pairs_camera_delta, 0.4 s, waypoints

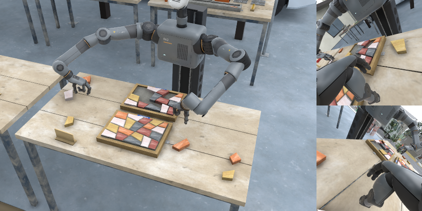R -490 -89 1974, 0 79 62, 100 1 -2, 60, tips 17 8 124, 27 85 125, 6 85 125, -13 40 67. L 133 66 1744, 1 78 63, 48 55 -69, 72, tips 17 -3 124, 28 -91 125, 6 -91 125, -13 -40 66. Base. Camera 1190, 0 -78 -63

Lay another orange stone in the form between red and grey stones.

R: position x=+0 y=+1 z=-1 rotation rx=+0.2 ry=+0.0 rz=+0.0 thumb thumb_x=+0 thumb_y=-1 thumb_z=+0 index index_x=+0 index_y=+0 index_z=+0 middle middle_x=+0 middle_y=+0 middle_z=+0 ring ring_x=+0 ring_y=+0 ring_z=-1 | L: position x=+1 y=+1 z=+0 rotation rx=+0.1 ry=+0.0 rz=+0.0 thumb thumb_x=+0 thumb_y=+0 thumb_z=+0 index index_x=+0 index_y=+0 index_z=+0 middle middle_x=+0 middle_y=+0 middle_z=+0 ring ring_x=+0 ring_y=+0 ring_z=-1 | base forward=+106 left=+3 turn_left=+4.0
